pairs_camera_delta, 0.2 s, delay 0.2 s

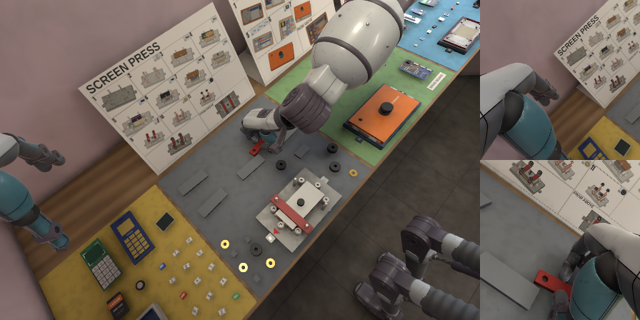R 61 -49 757, 10 49 87, -74 -54 39, 7, tips 24 37 134, 27 74 136, 9 54 92. L -280 55 371, 10 47 88, 43 77 -47, 119, tips 21 14 152, 30 -130 154, 6 -130 154. Camera 648, -10 -47 -88

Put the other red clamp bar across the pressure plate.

R: position x=+0 y=+0 z=+1 grip=-7 thumb thumb_x=+0 thumb_y=+5 thumb_z=-2 index index_x=+0 index_y=-5 index_z=-2 middle middle_x=+0 middle_y=+0 middle_z=-5 | L: position x=+0 y=+0 z=+0 thumb thumb_x=+0 thumb_y=+0 thumb_z=+0 index index_x=+0 index_y=+0 index_z=+0 middle middle_x=+0 middle_y=+0 middle_z=+0
